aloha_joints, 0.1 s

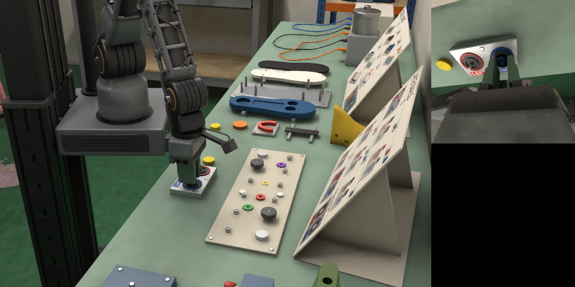R joints 58 23 122 0 34 -42, 261 -319 894, 0 0 -100, -27 -96 0, 18. Torso joints 502. Base. Camera 344 -1276 1469, -2 89 -46, 100 2 -1
[1.008, 0.405, 2.136, 0.000, 0.595, -0.739, 0.20, 0.502, 0.000, 0.000, 0.000]

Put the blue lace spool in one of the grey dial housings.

[1.008, 0.419, 2.138, 0.000, 0.579, -0.739, 0.11, 0.502, 0.000, 0.000, 0.000]
